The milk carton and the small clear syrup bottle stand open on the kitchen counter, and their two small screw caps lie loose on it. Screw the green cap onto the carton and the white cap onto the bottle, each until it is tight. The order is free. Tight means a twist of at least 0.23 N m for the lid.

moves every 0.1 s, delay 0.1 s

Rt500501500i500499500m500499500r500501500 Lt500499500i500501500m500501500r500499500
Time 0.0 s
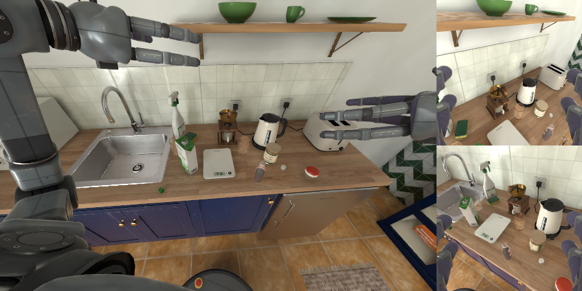C542 R584551333443545569579509560151t522413676i522587676m478587676r478413676e637600218 L471517356558526577580494441151t522588676i522412676m478412676r478588676e387595300

R500503501500500499500t500509500i500491500m500491500r500509500 L502503501t500491500i500509500m500509500r500491500
R501508503499500498500t500512500i500488500m500488500r500512500 L505508503500501500500t500488500i500512500m500512500r500488500
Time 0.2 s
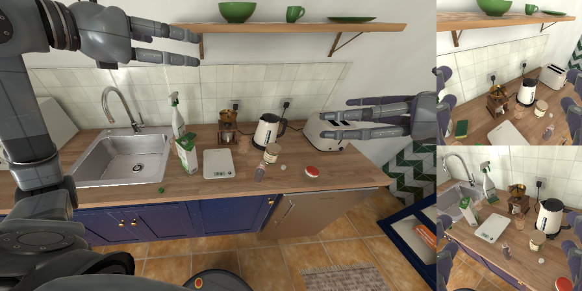C542 R584551333443545569579509560151t522413676i522587676m478587676r478413676e637600218 L471517356558526577580494441151t522587676i522413676m478413676r478587676e387595300

R502516507497499495500t500511500i500489500m500489500r500511500 L509515506500502500500t500489500i500511500m500511500r500489500
R502525512495498493500t500507499i500490499m500490499r500510499 L514524509501503500500t500492500i500511500m500511500r500489500
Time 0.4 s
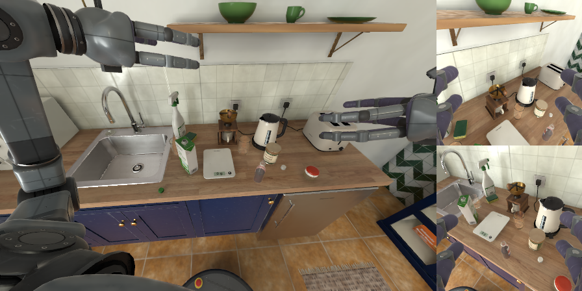C542 R584554334444547568579508560135t522423676i522577676m478577676r478423676e637600218 L473519357559526576580494440135t522577676i522423676m478423676r478577676e388597300

R503535516493497490500t500505500i500489500m500489500r500511500 L520534513501504500500t500495500i500511500m500511500r500489500
R504544520491497487500t500505500i500489500m500489500r500511500 L525542515501506500500t500495500i500511500m500511500r500489500
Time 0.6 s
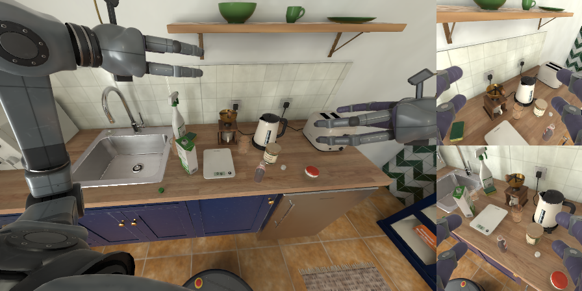C542 R585560337446554565579506561124t522427676i522571676m478571676r478429676e638598218 L477525359561525575578494438125t522572676i522429676m478429676r478571676e390602298

R505549523490496484500t500507500i500488500m500488500r500512500e506486518 L529547512501508500500t500494500i500511500m500511500r500489500
R505552524489495483500t500508500i500489500m500489500r500511500e502491527 L531550509501509500500t500493500i500511500m500511500r500489500
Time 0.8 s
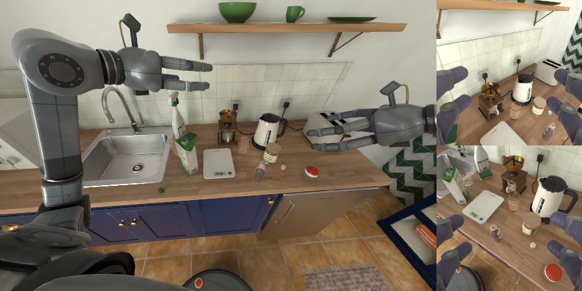C542 R586571341450564559577502563114t522430676i522564676m478564676r478436676e639594220 L483535362565525572575495434115t522569676i522436676m478436676r478564676e393609293

R505553525488495483500t500508500i500489500m500489500r500511500e498495533 L532550505502510500500t500492500i500511500m500511500r500489500
R505553525487494482500t500508500i500488500m500488500r500512500e494497539 L533551500503512500500t500492500i500512500m500512500r500489500
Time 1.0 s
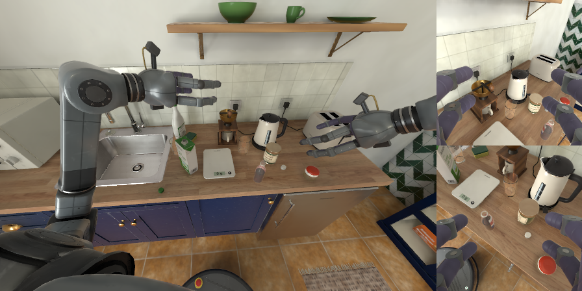C542 R587583346457574551574498567102t522436676i522557676m478557676r478443676e640592226 L490546364570525567570495429103t522565676i522442676m478442676r478558676e397618287

R505553525486493482500t500509500i500488500m500488500r500512500e490499542 L533551496503512500500t500491500i500511500m500511500r500489500
R504552526486493482500t500509500i500488500m500488500r500512500e487499543 L532551495502512500500t500491500i500505500m500505500r500495500e514522463
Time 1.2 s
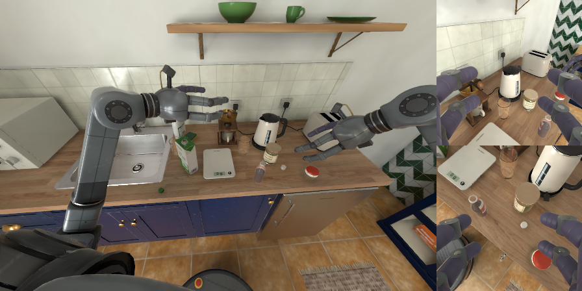C542 R588592350463582543572496570093t522440676i522552676m478552676r478448676e639592234 L496555364574523563565497424094t522561676i522448676m478448676r478553676e401625279

R504553526486493483500t500509500i500488500m500488500r500512500e485499543 L530552493502510500500t500491500i500504500m500504500r500495500e512517463
R504553526486493483500t500510500i500488500m500488500r500512500e482499543 L529553491502508500500t500491500e509514461
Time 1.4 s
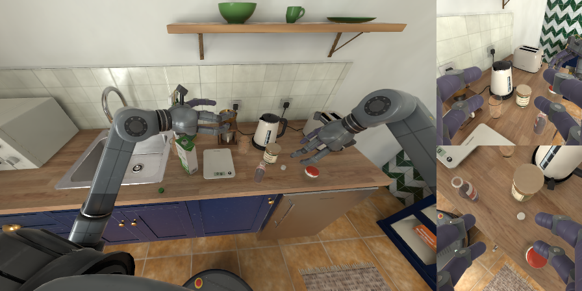C542 R590607357474592529565494575077t522447676i522543676m478543676r478457676e636591244 L505569362581522555557499418081t522553676i522453676m478453676r478547676e404629270

R504552525486493485500t500512500i500488500m500488500r500512500e479499541 L526554489501505500500t500497499i500507499m500507499r500493499e507510459
R504549524487494487500t500512500i500495500m500495500r500505500 L524554487500503499500t500487498i500523496m500523496r500478496e506507458
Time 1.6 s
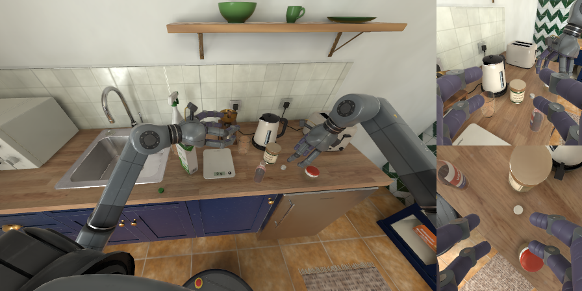C542 R591616361482596520562495579067t522451676i522537676m478537676r478463676e632591253 L510578360583521552553500415076t522549676i522454676m478454676r478546676e406632262

R503544520490495489500t500512500i500495500m500495500r500505500 L523555486t500497500i500504500m500504500r500496500e505504459
R502536515493496491500t500512500 L522555485i500494501m500494501r500506501e505501461
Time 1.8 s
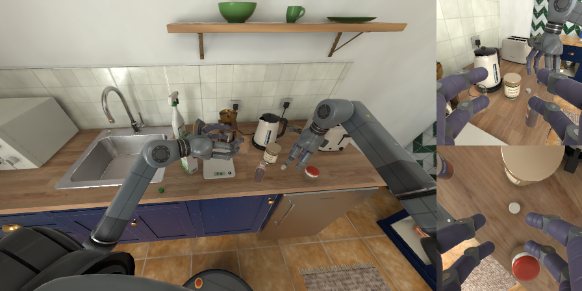C542 R593630367492599507556499583051t522461676i522531676m478531676r478469676e627591262 L516593357584521550551500414056t522542675i522467674m478467674r478533674e408634252

R501525510495497494500t500508498i500485496m500485496r500515496 L522555484e505499465
R500516505t500503500i500499500m500499500r500501500 L522555484e504498470
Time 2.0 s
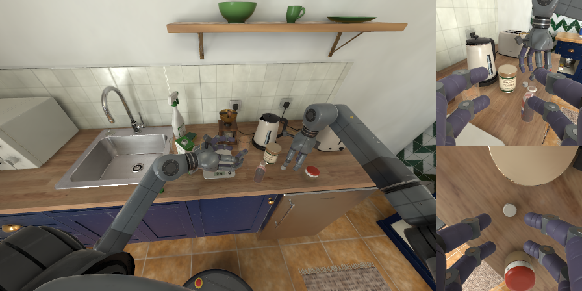C542 R594637370498600501554500584041t522469676i522529676m478529676r478471676e623591267 L521605353584521550551500414065t522544676i522460676m478460676r478540676e409634244

R500508502500499499500t500501500 L522554486i500497500m500497500r500503500e505499477
L522552487e506499483
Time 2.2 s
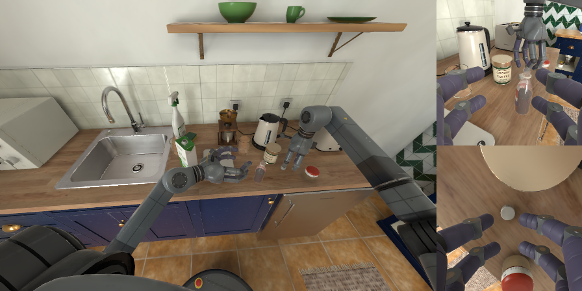C542 R594640370500600500553500585035t522470675i522524675m478524675r478476675e621591269 L526617350584521550551500414069t522544676i522457676m478457676r478543676e410634237

L520544490e506500489
L516535492e506501494
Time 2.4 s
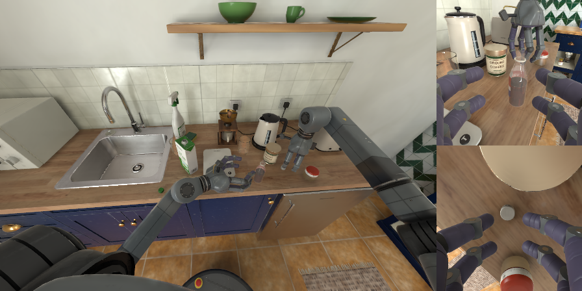C542 R594640371500600500552500585038t522471676i522528676m478528676r478472676e621591269 L531628348584521550551500414069t522544676i522456676m478456676r478544676e411634233

L512525496e505502498
R500500500 L509515499e504502501
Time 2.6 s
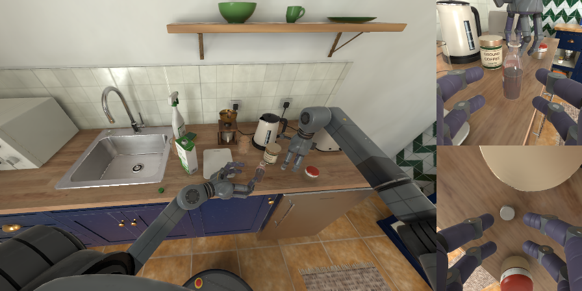C542 R594640371500600500552500585038t522471676i522528676m478528676r478472676e621591269 L534635346584521550551500414070t522544676i522456676m478456676r478544676e412634231

L505507500e503502501
hold
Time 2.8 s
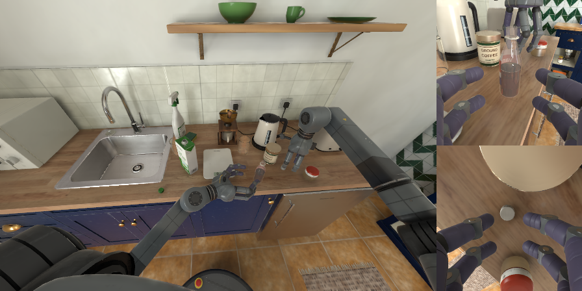C542 R594640371500600500553500585038t522471676i522528676m478528676r478472676e621591269 L536638346584521550551500414070t522544676i522456676m478456676r478544676e413635232

hold
hold
hold
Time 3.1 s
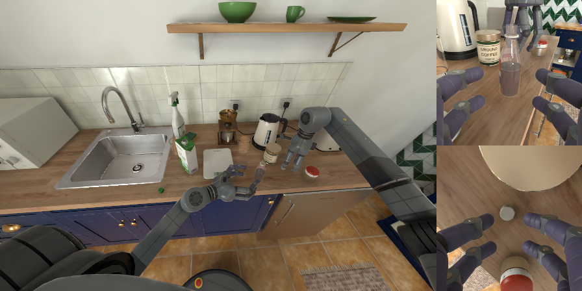C542 R594640371500600500553500585038t522471676i522528676m478528676r478472676e621591269 L536638346584521550551499414070t522544676i522456676m478456676r478544676e414635232

R500504500t500504500i500496500m500496500r500504500 L505500502t500495500i500505500m500505500r500495500
R499508499500501500500t500506498i500490497m500490497r500510497 L510500505501500501500
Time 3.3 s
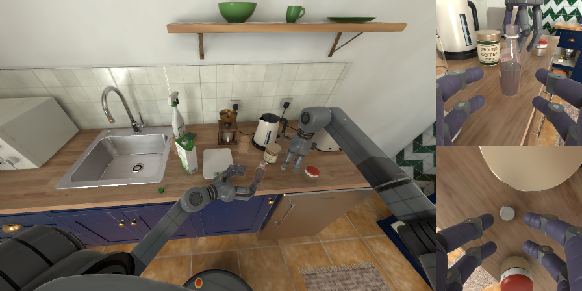C542 R594640371500600500553500585038t522471676i522528676m478528676r478472676e621591269 L536638346584521550551500414069t522544676i522456676m478456676r478544676e414635232

R500512499t500502500i500497500m500497500r500503500 L517502508t500495500i500505500m500505500r500495500
R500514499t500506499i500491498m500491498r500509498 L522505511t500495500i500505500m500505500r500495500
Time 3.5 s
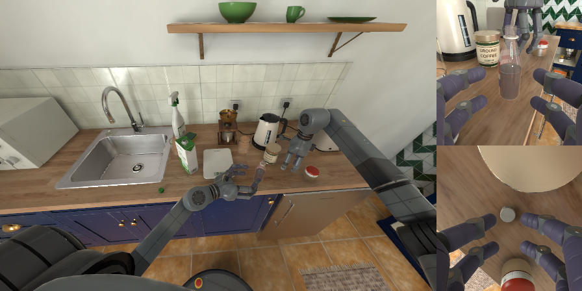C542 R593642370500600500553500585028t522475675i522523675m478523675r478477675e621592269 L539638348584521550551501414062t522540676i522459676m478459676r478541676e415636233

R500514498t500513496i500482493m500482493r500518493 L523507513t500497499i500505499m500505499r500495499
R500512499t500501500i500499500m500499500r500501500 L521507512t500487497i500518496m500518496r500482496e520508514
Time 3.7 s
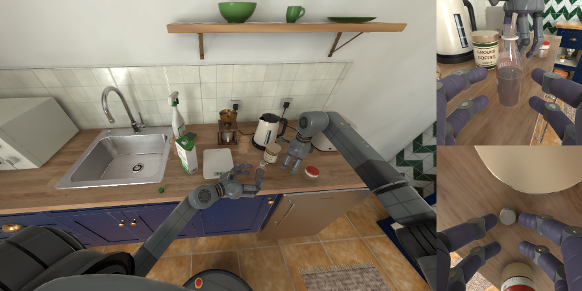C542 R593646370500600500553500585023t522478675i522520674m478520674r478480674e621593268 L544639350584521550551501414056t522537676i522462676m478462676r478538676e419638236

R500508500t500495502i500509503m500509503r500491503 L515505509t500496499i500505499m500505499r500495499e516506509
R500507499t500492503i500513504 L510503505t500490498i500513497m500513497r500487497e510503506
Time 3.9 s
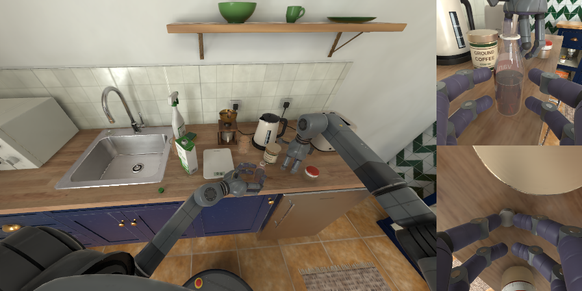C542 R594647370500600501553500585015t522481673i522515672m478514673r478486673e621593268 L548641353584521550551501414041t522531674i522470674m478471674r478529674e424640240

R500506500t500494503i500511504 L505502503t500506502i500492502m500492502r500508502e504502503
Rt500498501i500503501 Li500491503e501501501
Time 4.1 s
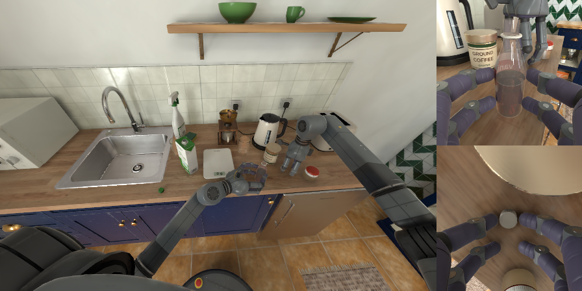C542 R594649370500600500553500585030t522475676i522524676m478523676r478477676e621594268 L550641354584521550551501414039t522529674i522471674m478474673r478527674e426641241

Lt500508502i500490503r500510503
Rt500501500 Lt500502501i500497501r500504501
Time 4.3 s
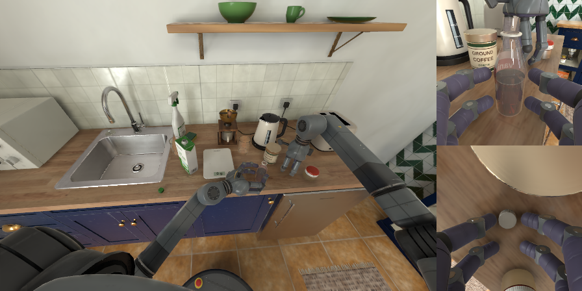C542 R594649370500600500553500585032t522474676i522526676m478524676r478476676e621594268 L550641354584521550551501414051t522535676i522465676m478467675r478534675e426641241

Rt500505500i500495500m500496500r500504500 Lt500495500i500506499m500504500r500496500
Rt500506500i500494500m500495500r500505500 L500500500500501500500i500507499
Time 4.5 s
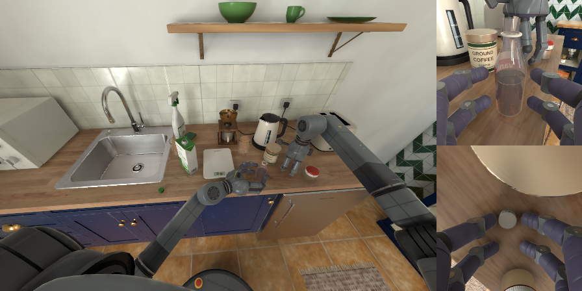C542 R594649370500600500553500585032t522475676i522526676m478524676r478476676e621594268 L550641354584521550551501414055t522536677i522463677m478465676r478536676e426641241

R500501500499499500500t500506500m500495500r500505500 Lt500494499i500506499r500494499
Rt500506500i500494500m500495500r500505500 L500500500500501500500t500494500i500505500m500504501r500495500
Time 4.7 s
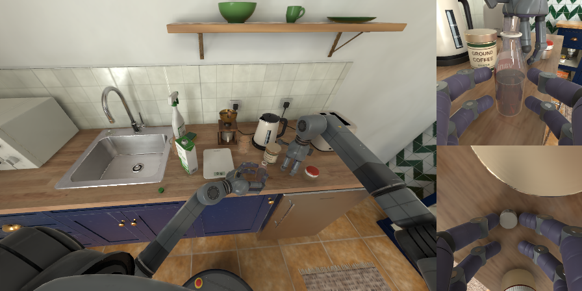C542 R594649370500600500553500585024t522479676i522522676m478521676r478479676e621594268 L550641354584521549550501414045t522532676i522468676m478469676r478532676e426641242

Rt500507500i500494500m500495500r500505500 Lt500494500i500505500m500504500r500495500
Rt500501499i500499499m500495500r500505500 Lt500500499i500505500m500505500r500496500
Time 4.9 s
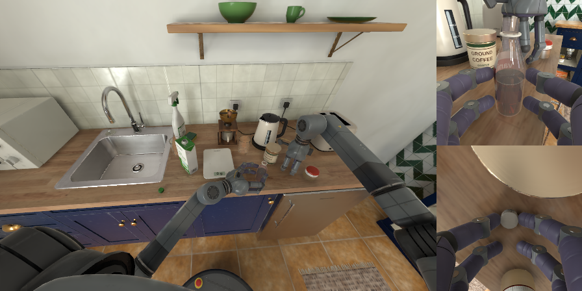C542 R594649370500600500553500585021t522481677i522521677m478518676r478482676e621594268 L550641354585521549550501413040t522529676i522470676m478470676r478529676e426641242

Ri500499499m500495500r500505500 Lt500501499i500500499m500505500r500495500
Rm500495500r500505500 Li500500499m500505500r500495500
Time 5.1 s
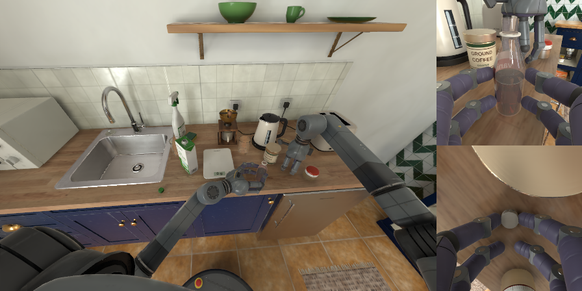C542 R594649370500600500553500585021t522481677i522521677m478515676r478485676e621594268 L550641354585521549550501413040t522529676i522471676m478473676r478527676e426641242

Rm500495500r500505500 Lm500505500r500501500
R500500499m500495500r500505500 Lt500495499i500509498m500507498r500493498
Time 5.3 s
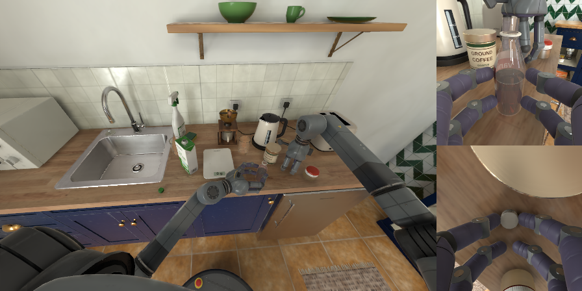C542 R594649370500600500553500585022t522480676i522521676m478513676r478487676e621594268 L550641354585521549550501413041t522530676i522470676m478474676r478526676e426641242

R500497499m500495500r500506500 Lt500490498i500517496m500515495r500485495
R500492499500501500500t500504499i500494498m500495498r500505498 Lt500485495i500523493m500521492r500478492
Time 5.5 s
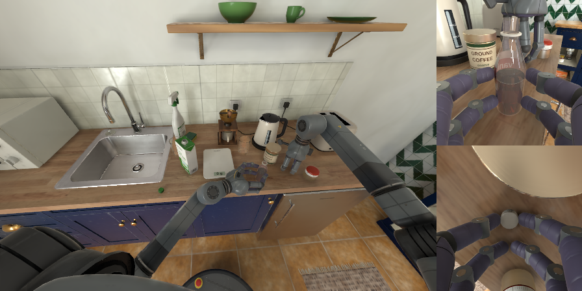C542 R594649370500600500553500585022t522480676i522521676m478510676r478490676e621594268 L550641354585521549550501413038t522529676i522472675m478476676r478526676e426641242

R498485495500499500500t500515494i500478491m500481490r500519490 Li500521493
R494479490500497500500t500526487i500463481m500466478r500533478
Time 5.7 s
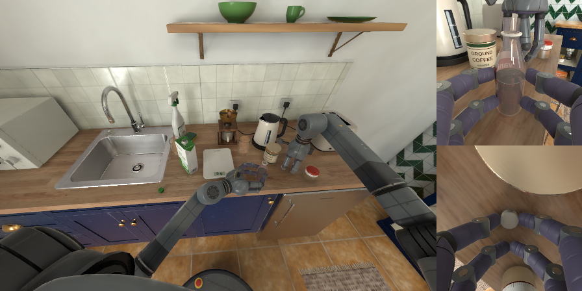C542 R593646369500600500553500585020t522481676i522520676m478508676r478492676e621593268 L550641354585521549550501413036t522528675i522473675m478477676r478525675e426641242

R489472484500493500500t500532482i500456474m500459471r500540471
R484468478500488500500
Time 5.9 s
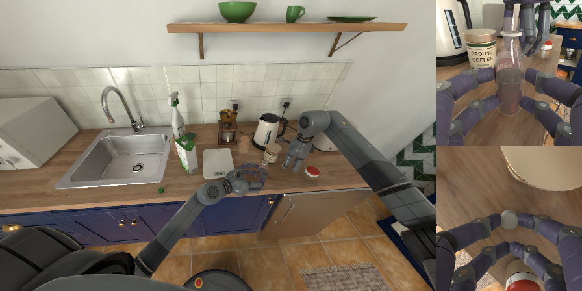C542 R592641367500600500550500587017t522483675i522519675m478507674r478494674e622592267 L550641354585521549550501413036t522528675i522473675m478477676r478524675e426641242

R478465477500480500500i500456474e512483495 L499500500
R471463480499473500500t500530484e513470501
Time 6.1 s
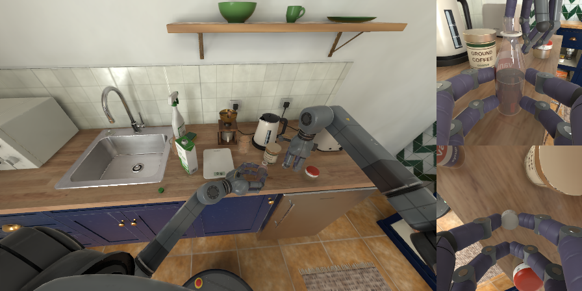C542 R588634362500600500540500592016t522484675i522519675m478506674r478494674e625591265 L550641354585521549550501413036t522528675i522473675m478477676r478524675e426641242

R465460487499468500500e510458510
R462459494499467500500e504454516 L500500500
